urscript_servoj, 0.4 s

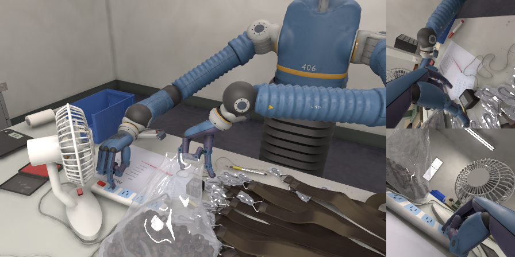R joints 54 41 -36 86 -149 38 -147, 987 -358 785, 54 17 -83, 84 1 55, 0, tips 22 47 90, 16 40 141, 6 35 80, -9 31 71. L joints 94 14 -85 77 86 -55 -32, 861 -156 829, 29 6 -95, -3 100 5, 50, tips 15 4 142, 15 -87 142, 6 -35 80, -9 -31 70. Torso joints 234. Camera 1455 145 1300, -78 -42 -46, -48 88 2
servoj([0.9351, 0.7165, -0.6216, 1.5062, -2.6047, 0.6638, -2.5597]) # right
rq_move(255) # right
set_thumb([0.022, 0.047, 0.090]) # right
set_index([0.016, 0.040, 0.141]) # right
set_middle([0.006, 0.035, 0.080]) # right
set_ring([-0.009, 0.031, 0.071]) # right
servoj([1.6358, 0.2499, -1.4810, 1.3492, 1.5068, -0.9639, -0.5642]) # left
rq_move(146) # left
set_thumb([0.015, 0.004, 0.142]) # left
set_index([0.015, -0.087, 0.142]) # left
set_middle([0.006, -0.035, 0.080]) # left
set_ring([-0.009, -0.031, 0.070]) # left
set_torso([0.234])

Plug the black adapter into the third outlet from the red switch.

servoj([0.9330, 0.7123, -0.6253, 1.4952, -2.6046, 0.6590, -2.5617]) # right
set_index([0.015, 0.046, 0.144]) # right
set_middle([0.006, 0.034, 0.081]) # right
servoj([1.6368, 0.2455, -1.4782, 1.3400, 1.5113, -0.9675, -0.5712]) # left
rq_move(145) # left
set_ring([-0.009, -0.032, 0.070]) # left
